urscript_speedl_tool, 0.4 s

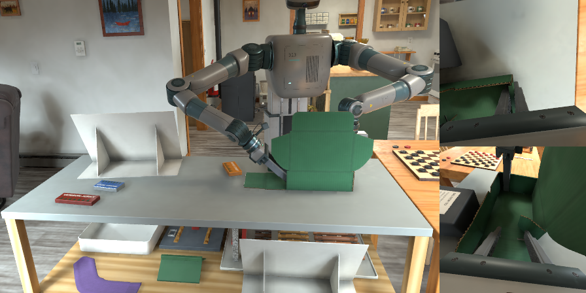R 238 551 1259, 72 69 -9, -12 0 -99, 64. L 471 561 1281, 0 100 0, 99 0 -13, 9. Base. Camera 1401, -1 32 95, 100 4 0

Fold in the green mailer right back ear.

speedl(in_tool([-0.010, 0.020, -0.020, -0.01, 0.03, 0.01]), a=5) # right
rq_move(126) # right
speedl(in_tool([0.000, 0.000, 0.000, 0.00, 0.00, 0.00]), a=5) # left
rq_move(255) # left
set_base([0.000, 0.000, 0.000])
